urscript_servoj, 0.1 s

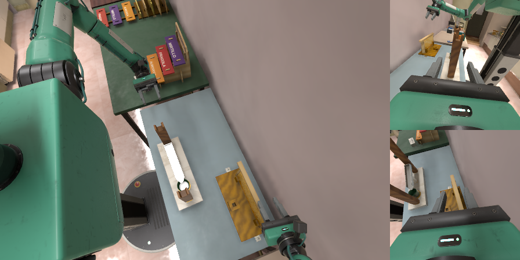R joints 26 49 -33 102 -80 63 -62, 556 -201 288, 12 81 -57, 99 -11 5, 44. L joints -9 90 -52 102 0 71 -151, 271 383 249, 6 -99 -10, -100 -6 0, 63. Torso joints 829. Camera 339 -165 984, 9 41 -91, 95 -32 -5
servoj([0.4609, 0.8626, -0.5844, 1.7878, -1.3985, 1.1043, -1.0842]) # right
rq_move(153) # right
servoj([-0.1602, 1.5678, -0.9055, 1.7876, 0.0011, 1.2398, -2.6388]) # left
rq_move(109) # left
set_torso([0.829])

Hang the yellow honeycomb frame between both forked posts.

servoj([0.5039, 0.8041, -0.6741, 1.6921, -1.4839, 1.1517, -1.1228]) # right
servoj([-0.1601, 1.5667, -0.9056, 1.7873, 0.0007, 1.2396, -2.6383]) # left
